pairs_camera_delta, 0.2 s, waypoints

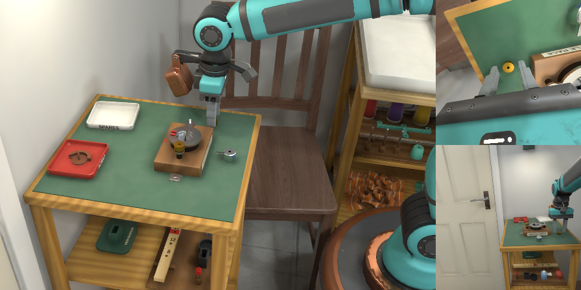R -11 -70 1165, -3 79 61, -18 59 -79, 40. Camera 1523, 3 -79 -61

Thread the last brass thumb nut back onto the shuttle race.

position x=-1 y=+10 z=+8 rotation rx=+0.0 ry=-0.3 rz=+0.1
